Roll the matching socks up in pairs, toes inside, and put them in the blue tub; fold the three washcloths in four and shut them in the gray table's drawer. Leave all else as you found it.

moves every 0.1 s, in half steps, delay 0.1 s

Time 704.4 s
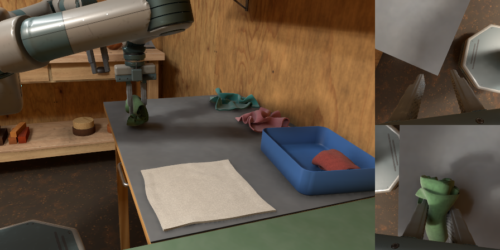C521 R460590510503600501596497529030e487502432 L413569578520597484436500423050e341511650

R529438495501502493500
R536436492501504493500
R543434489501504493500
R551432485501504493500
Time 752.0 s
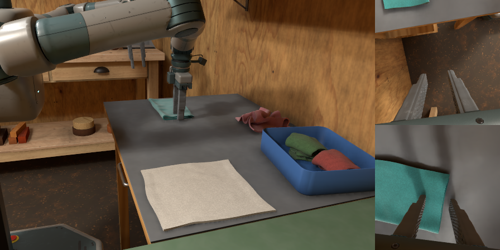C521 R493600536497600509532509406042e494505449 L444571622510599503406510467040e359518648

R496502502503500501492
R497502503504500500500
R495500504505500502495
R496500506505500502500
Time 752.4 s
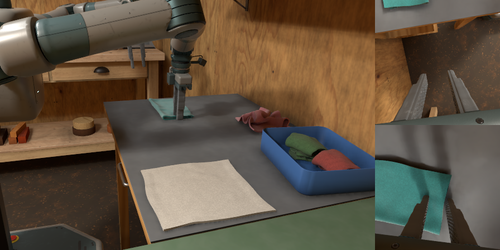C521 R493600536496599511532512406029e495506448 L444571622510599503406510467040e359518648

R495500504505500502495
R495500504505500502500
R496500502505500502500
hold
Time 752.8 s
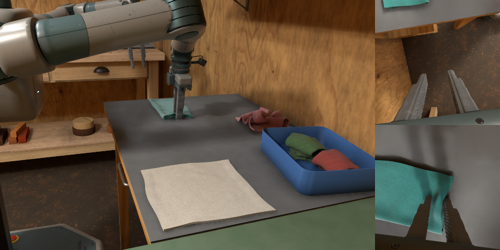C521 R492600537495599514532515406024e495506447 L444571622510599503406510467040e359518648

hold
hold
R497500503500500500497
R497500503500500500492
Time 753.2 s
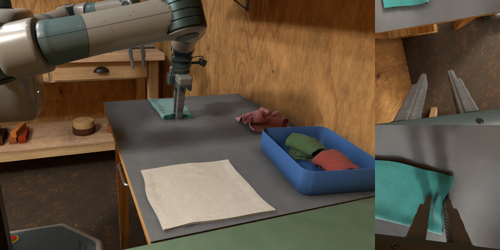C521 R492600537495599514532515406022e495507446 L444571622510599503406510467040e359518648

R495500504
R496500502500500500497
R497500503
R497498503
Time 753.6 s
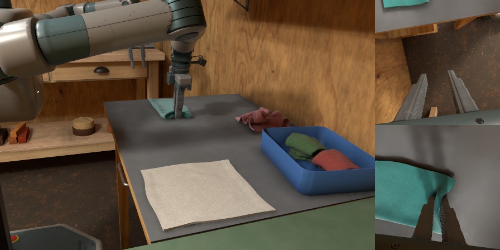C521 R492600538495599514532515406013e495507447 L444571622510599503406510467040e359518648

hold
R496500502
hold
hold
R497482503
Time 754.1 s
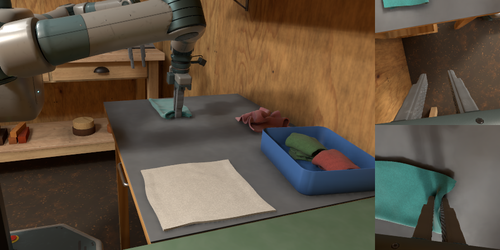C521 R492600539495599514532515406013e495507448 L444571622510599503406510467040e359518648

R495466509
R492454515497500499500
R491450518
R489452525495500498500
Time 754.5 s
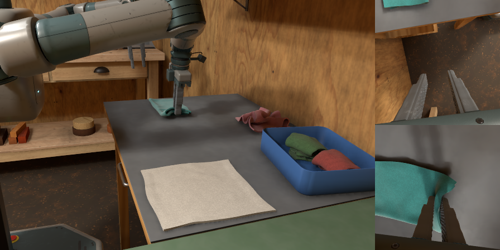C521 R491595540495599514532514406013e494503450 L444571622510599503406510467040e359518648

R488456527492500497500
R487462533492498497500
R484464536492500497500
R483470539492500497500
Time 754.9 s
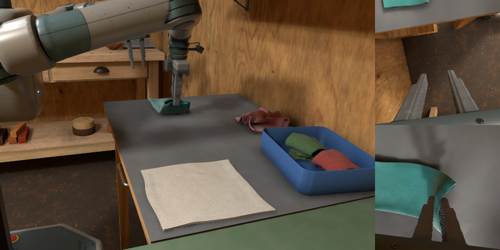C521 R490588546496599510532510406013e491500457 L444571622510599503406510467040e359518648

R484474541492500497500
R483480543492500497500
R484484542494500496500
R488488532
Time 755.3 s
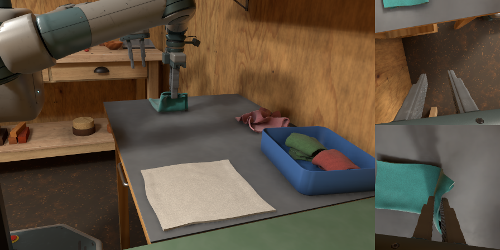C521 R487585553498600505532505406013e487498467 L444571622510599503406510467040e359518648

hold
hold
hold
hold
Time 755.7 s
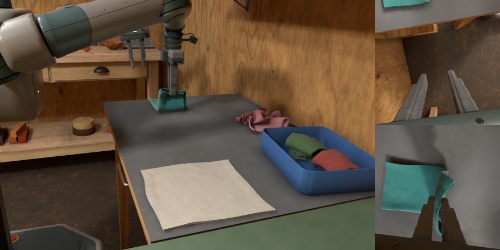C521 R486584556499600503532504405013e485498470 L444571622510599503406510467040e359518648

hold
R492500512497500499500
R487504528
R484506541495500498500
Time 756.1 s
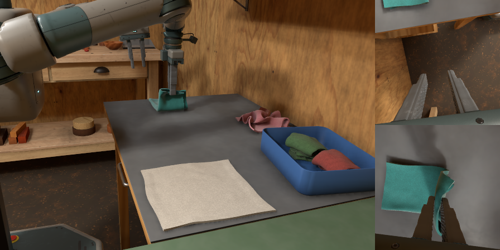C521 R485584558499600503532503405013e484498472 L444571622510599503406510467040e359518648

R481508544
R483510543497500497500
R484512541497500497500
R485514538497500497500
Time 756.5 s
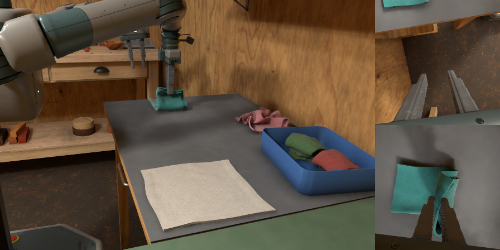C521 R483586565500600500532500405013e480501481 L444571622510599503406510467040e359518648

R485518538
R486520535497500499500
R487520533497500497500
R487518530
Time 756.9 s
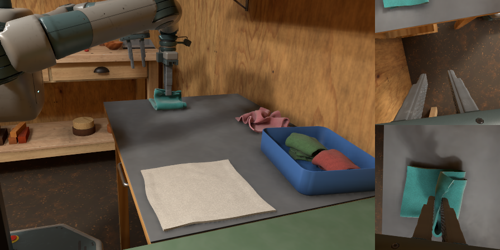C521 R481589571501600498532498405013e476504489 L444571622510599503406510467040e359518648

R487518530497500497500
R488518527
R488516526
R489514525499500498500
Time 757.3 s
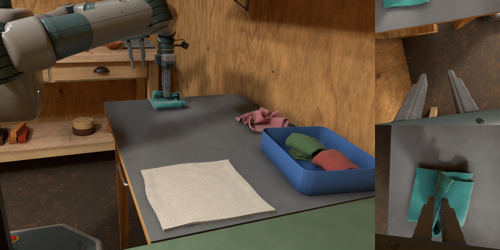C521 R479592577501600496532496405013e472508495 L444571622510599503406510467040e359517648

R490514522
R493510514
hold
R498498501500500500500
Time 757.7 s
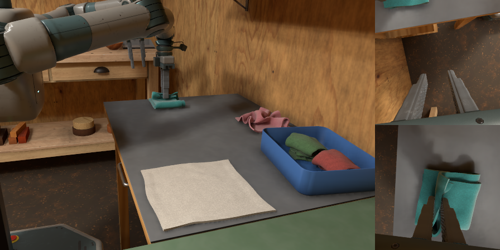C521 R478595580502600495532495406013e470510499 L444571622510599503406510467040e359517648

hold
hold
hold
R497498499503500501509
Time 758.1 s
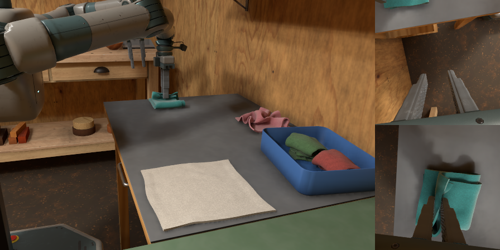C521 R478594580502600495532495406013e470511499 L444571622510599503406510467040e359517648

R497498503505500502519
R498498505508500503500
R498498510511500504508
R497496512513500505500
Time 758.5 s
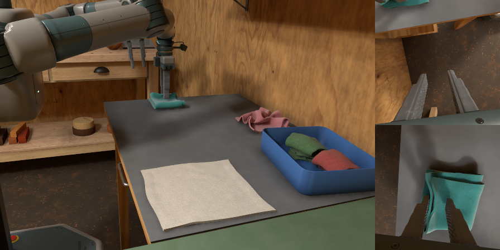C521 R478595581500600499533499405040e471511498 L444571622510599503406510467040e359517648

R496496515515500504500
R498496519516500506500
R500496524519500507500
R503496530521500508500
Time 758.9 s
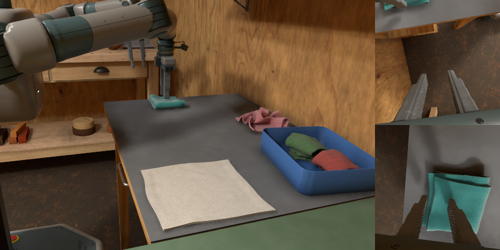C521 R477594584497600507532508406040e473511495 L444571622510599503406510467040e359517648

R503496536523500507500
R501496539523500507500
R498494538523500507500
R497484526518500505500
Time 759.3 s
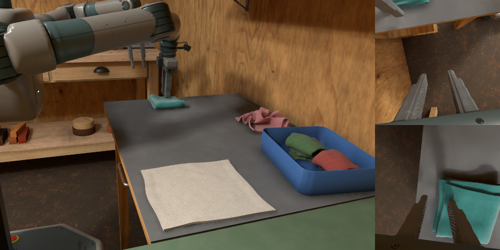C521 R478594591493598520532521408040e476514493 L444571622510599503406510467040e359517648

R498470510511500504500
R499456494
R500446480500500500500
R502444466495500498500
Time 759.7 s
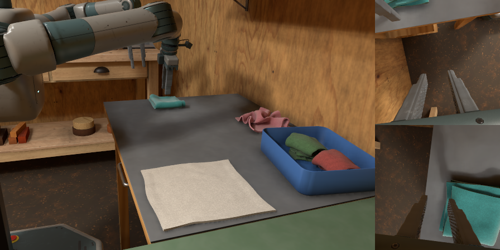C521 R478588592492597524532525409040e477512491 L444571622510599503406510467040e359517648

R506446451491500495500
R510450436488500497500
R510452427488500497500e511452462
R509466443
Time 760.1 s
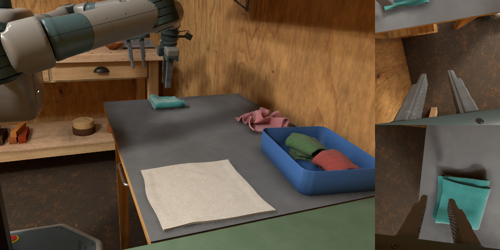C521 R479580583494598519532520407040e479504485 L444571622510599503406510467040e359517648

R504480465
hold
hold
hold
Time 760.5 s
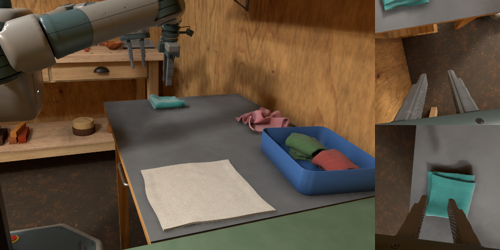C521 R480578579494598517532518407040e480501483 L444571622510599503406510467040e359517648

hold
R522492466500488496500 L528496474502502499500e534484497
R544488433500478491500 L558496453e569470492
R565484408499468489500 L583496433502504499500e600464487
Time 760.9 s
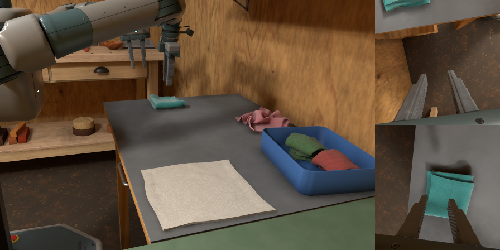C521 R482577575495599516537517409040e481500479 L447571620510599504406511468040e363515648

R570486399499464489500 L593496426502504499500e606462482
R567486403499464489500 L591498425499504498500
R565488406499464489500 L590498427499504498500
R564488409499464489500 L590498427499504498500
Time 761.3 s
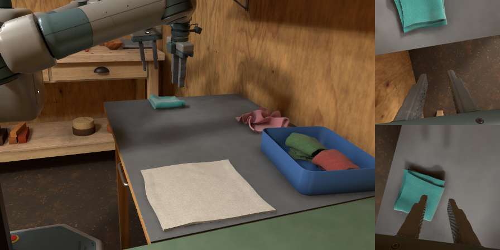C521 R494575560498599516555514418040e488499464 L463571608510599504405511470040e381510645

R566490410499464489500 L591498425501504497500
R567492412499464489500 L591498425501504497500
R566494414498464490500 L590498423501504497500e602480455
R563494418497464488500 L588498424499504498500
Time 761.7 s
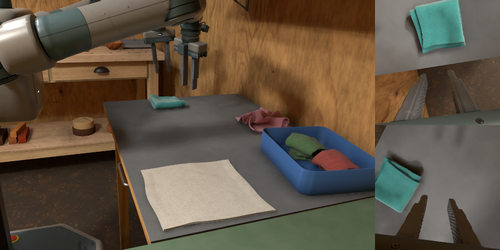C521 R505574545501599515572510431040e492499451 L478571596510599504405511472040e398506638

R563496422499464487500 L586498425499504498500
R562496425499466489500 L586498425501504497500
R562498429499466489500 L587498422501504497500
R561498432501468488500 L586500420501504497500e593494435
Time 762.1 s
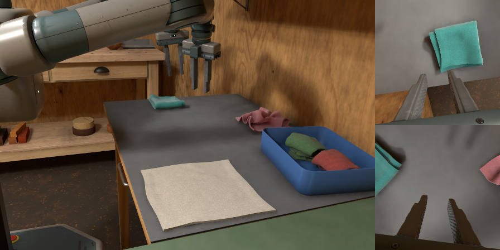C521 R516574533504599515585505447040e495500439 L492571584511599504404511474040e414504629

R560500435502468490500 L585500421501504497500e588496433
R559500437504470489500 L585502421501504497500e587496427
R558502440504470489500 L585506421e585506426
R559506442504472489500 L585510421499504498500e583510422
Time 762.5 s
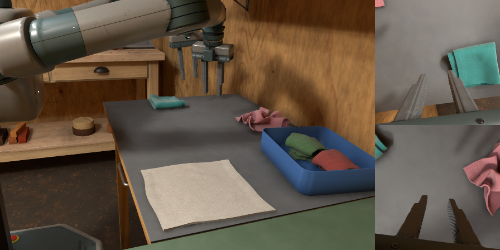C521 R526574523507598518593500463040e496503429 L506572571511599504404512476040e429503617

R557508443505472491500 L583514422e581514418
R558510444505472491500 L583514422501504497500e577514414
R557512447505470491500 L582516420501504497500e573518411
R556514450504470489500 L582518420500504496500e573522406
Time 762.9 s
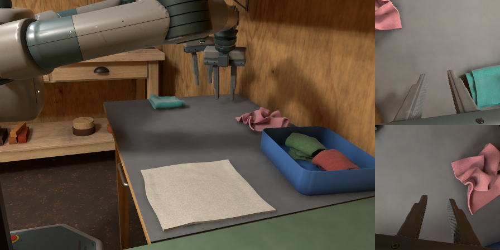C521 R535576514509597522598496478040e497507420 L520575559512599503403512478040e441505604

R555516452504470489500 L582520420e571526401
R554516455504472489500 L582522420501504497500e566528395
R555516457504472489503 L580524421501504497497
R552518460504472489500 L579524419
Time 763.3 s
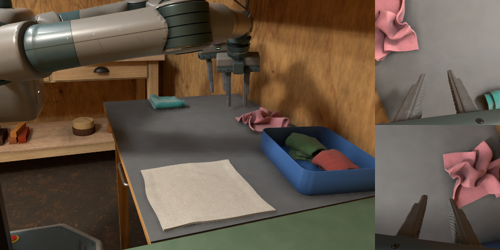C521 R545579507510596526599491495043e497511414 L534578546512599503403513480037e452509587

R549520464505472491500 L575524423
R534514478503480492500 L554516444500502496500
R518508487
L507500492
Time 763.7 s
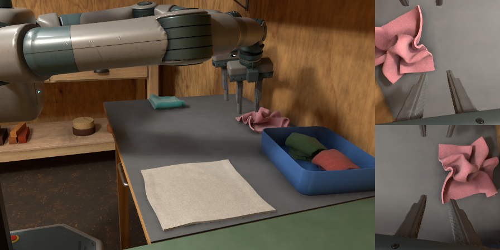C521 R552582502511595529599487507043e497515411 L544582535513599503403513481037e459513572

hold
hold
L498498501500500500500
hold
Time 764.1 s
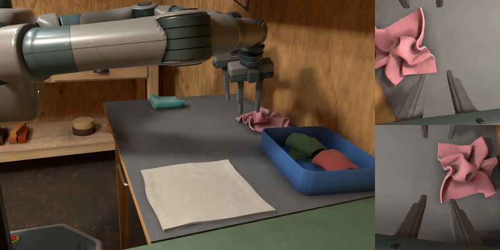C521 R552582502511595529599486507043e497515411 L544582535514599503403514482037e459513573

hold
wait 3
R497496503 L496498502
R495496504 L495498504
hold
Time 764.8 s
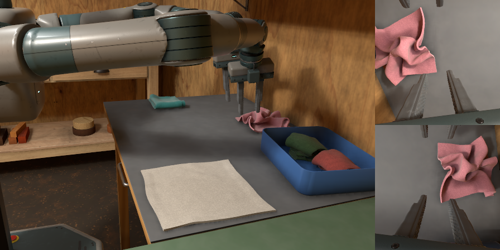C521 R552582502511595529599486507043e497515411 L544582535514599503403514482037e459513572

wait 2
R498498501
hold
R499500503 L498500501
R504514505500496504500 L505516502499500503500
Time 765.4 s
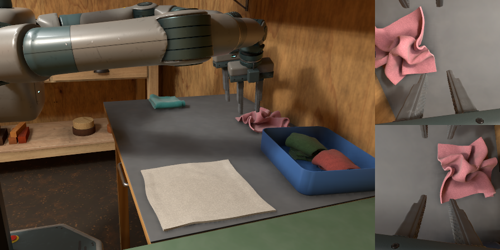C521 R552582502511595529599486507043e497515411 L544582536514599503403514482037e459513573

R515530508497492508500 L516536501499500507500
R520544510496490511500 L522552501498500510500
R520548510496488511500 L524558500498500510500
R515546508497488508500 L519552502498500510500
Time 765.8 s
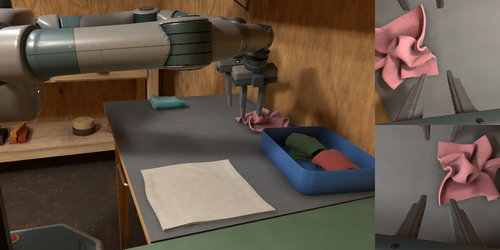C521 R555588504505596528599492512043e499520417 L548589536509600502402509481037e462520565

R508542507496490506500 L512544501499500507500
R504538505497494503500 L508538503500500504500
R504538505 L506534504
R503534503 L504532505
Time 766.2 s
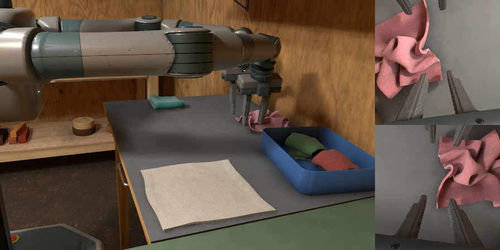C521 R556595505500596527598495517043e499524423 L550596536505600501402505481037e464526556

R501528502 L501526502
R498522501 L498520501
R496516502 L496516502
R496510502
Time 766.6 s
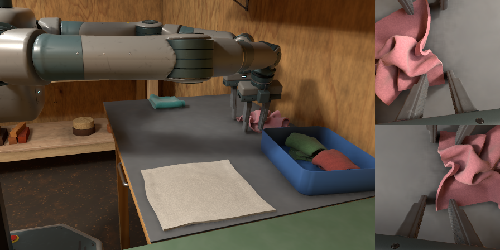C521 R557600505500596526598495517043e500527423 L551600536505600501402505482037e464529554

hold
R498500501
hold
hold
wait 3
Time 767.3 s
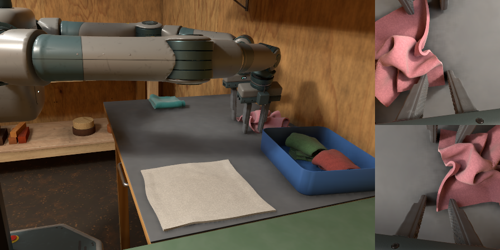C521 R557600505500596526598495517043e500527423 L551601536505600501402505482037e464529554

R498500501
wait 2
R500500500500500500494 L496500502500500500495
R503500501500500500490 L496500502500500500491
R503500503 L498500501
R503500503500500500495 L498500501500500500496
R505500502
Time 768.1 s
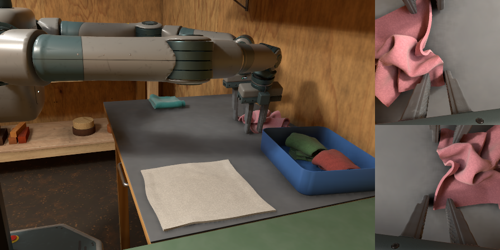C521 R558600505500596526598495517028e500528424 L552601536505600501402506482024e464529552

R505500502500500500495 L498500501500500500496
R505500502
R505500502500500500496 L496500502500500500497
R505500502 L498500501
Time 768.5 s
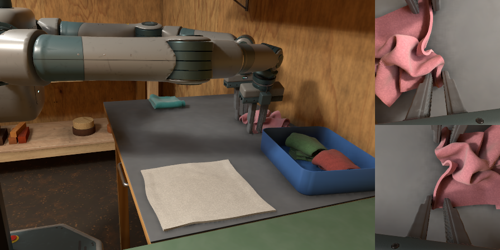C521 R559600505500596527598495517019e500528425 L552601536505600501402505482017e465530550

R503500503499500498496 L496500502500500500496
R503500503
R503500501499500498496 L496500500500500500497
R505500502 L496500502
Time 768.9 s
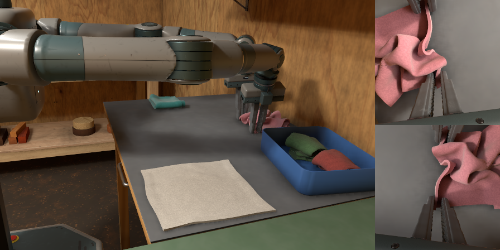C521 R560600505500596526598495517011e500528426 L553600536505600502402505482010e465530547

R505500502500500500496 L496500500500500500497
L496500500
R503502501
R503500501 L494500501
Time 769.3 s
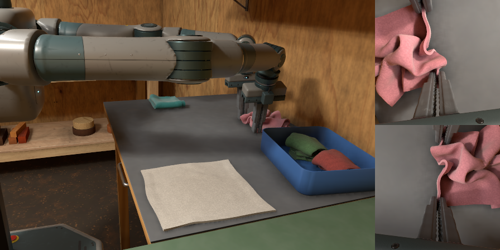C521 R560600505500596526598495517005e500528427 L553600536505600502402505482006e465531542

R503500503500500500495 L494500501
L494500501499500498490
R501502502 Le500506487
Le499506487
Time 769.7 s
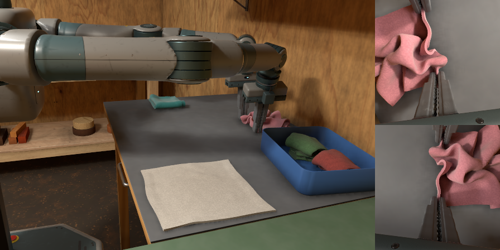C521 R561600505500596527598496517003e500528428 L554600536505600501402505482004e465531542

L491502500500500500500e501508482
hold
hold
hold
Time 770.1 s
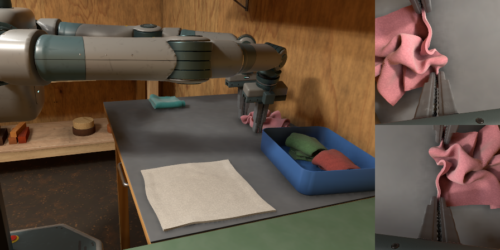C521 R561600505500596527598496517003e500528428 L554600536505600501402505482004e465531540

hold
R497496497498500496500 L490496502499500498500e500492553
R493490494497500495500e500496500 L484488503501498497500e497478598
R490486493497498493500e499482489 L476482505500496496500e493470618
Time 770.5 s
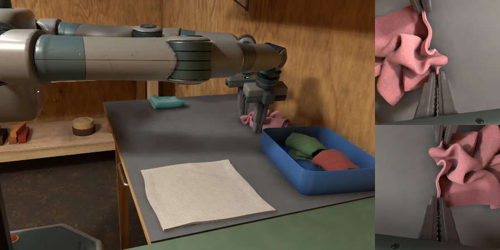C521 R561600505500596526598495517003e500528427 L554600536505600502402506481004e465529546

R485482492495498494500 L469480505499496494500e492470601
R477476489494496492500 L462474504499496494500
R470472483493496490500 L456470505499494494500
R462472480493494490500 L445472506499492494500
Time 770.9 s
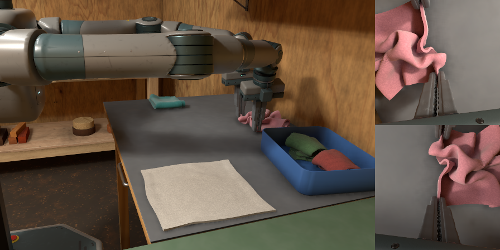C521 R559598504504597523598491519003e499524423 L550597537509600503403509479004e462523565

R456474476493492490500 L434474506499490494500
R448478473491490491500 L426478508501490493500
R441480472491490491500 L421478506501488493500
R436482470491490491500 L418482503502488495500
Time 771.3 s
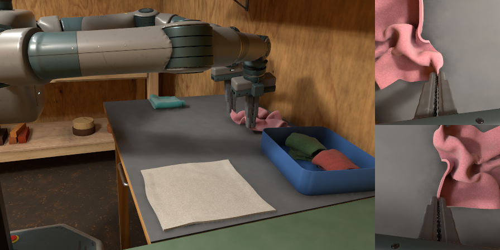C521 R552594500509598520596486524003e498519414 L540593538513599504404514474004e457517580

R433484469492490493500 L414486500500488496500
R430490468493492494500e490476460 L413490494500492496500e472474555
R428494469494494496500 L416494490501494497500e475476545
R425496471495496498500 L414496487e477480537
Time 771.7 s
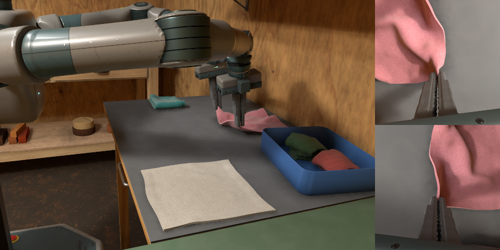C521 R541592495513598516594483529003e496514406 L526591538517598506407518469004e451511591

R420498471 L414500485e479486532
R419498469497498499500 L412500481
R415498469497500499500 L410498478
R412498468 L409498476
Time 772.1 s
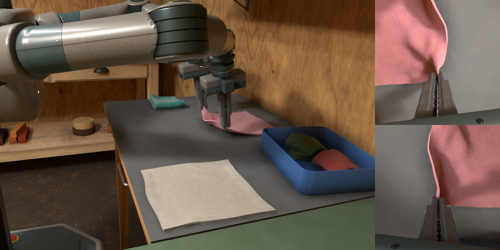C521 R529591490514598515594482530003e494512399 L513591535517598506407518468004e447509596

R410498467496500500500 L410498473
R407498466 L409498470e490486511
R408500468 L411498471e491486509
R432500477 L434498477e495490504
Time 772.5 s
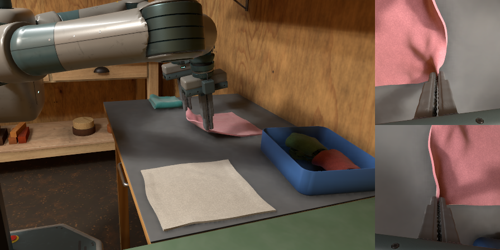C521 R514591485515598513594482531003e492510392 L498591531517598506407518468004e445506599

Le499500503
hold
L496500500
hold
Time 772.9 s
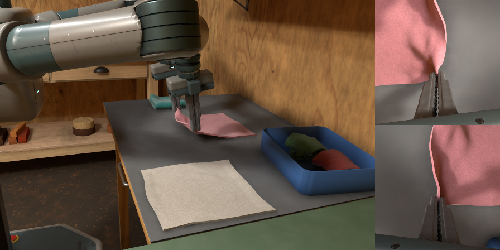C521 R508592482514598512594483531003e491510391 L492591529516598506407517468004e445506599

hold
hold
hold
R472498491497498503500 L476500496497500503500
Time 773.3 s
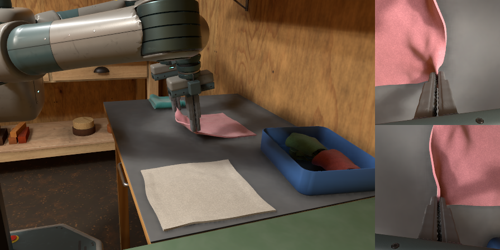C521 R508592482514598512594483531003e491510391 L492591528516598506407517468004e445506599

R442500480497498508500 L454500491496498506500
R421500473496498511500e492494482 L432500487496498511500
R413500470495500513500 L424500484495500513500
R411500469493500514500 L421500482495500513500e494498507
